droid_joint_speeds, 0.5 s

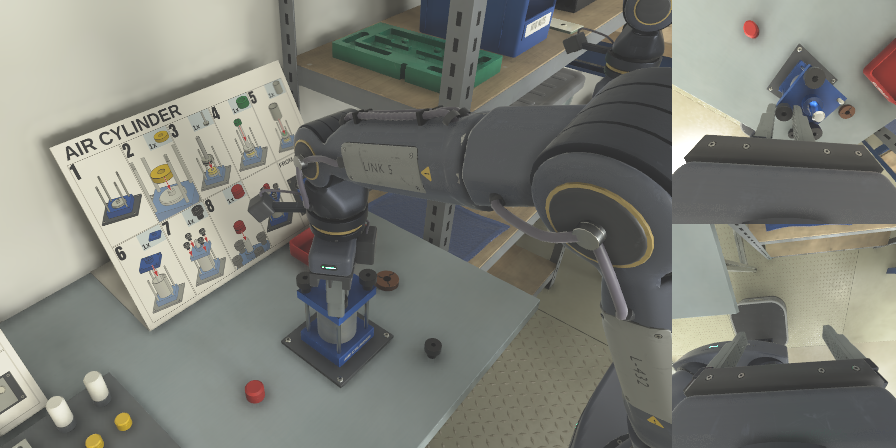R joints -33 -5 -20 111 -21 80 18, 329 -235 207, 0 0 -100, 0 -100 0, 110. L joints -12 22 -8 93 -18 67 44, 471 224 136, 0 0 -100, 54 -84 1, 24. Torso joints 424. Base. Camera 141 588 650, 53 -58 -62, -74 -67 -1

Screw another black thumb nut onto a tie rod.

[0.00, 0.00, 0.00, 0.00, 0.00, 0.00, 0.00, 0.00, 0.28, -0.01, 0.38, 0.01, -0.16, 0.04, -2.11, 1.00, 0.000, 0.000, 0.000, 0.000]
